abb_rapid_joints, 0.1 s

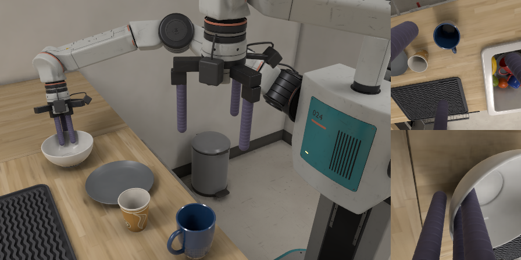R joints 129 41 5 50 141 95 75, 677 -565 41, 5 32 -95, -77 62 17, 22. L joints 153 15 59 81 9 -118 91, 513 21 342, 0 0 -100, 0 100 0, 116. Torso joints 665. Camera 831 442 652, -46 -72 -52, -85 53 1
T_ROB_R: MoveAbsJ [128.6,40.6,4.9,50.4,140.9,94.6,74.9], vmax, fine, tool0;
T_ROB_R: g_MoveTo 21.6;
T_ROB_L: MoveAbsJ [152.9,15.2,58.6,80.7,8.7,-117.8,90.5], vmax, fine, tool0;
T_ROB_L: g_MoveTo 116.0;
Set_torso [665.3];

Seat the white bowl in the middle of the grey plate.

T_ROB_R: MoveAbsJ [129.2,40.6,4.8,50.3,140.6,95.4,74.7], vmax, fine, tool0;
T_ROB_R: g_MoveTo 0.3;
T_ROB_L: MoveAbsJ [152.9,15.2,58.6,80.8,8.6,-117.7,90.5], vmax, fine, tool0;
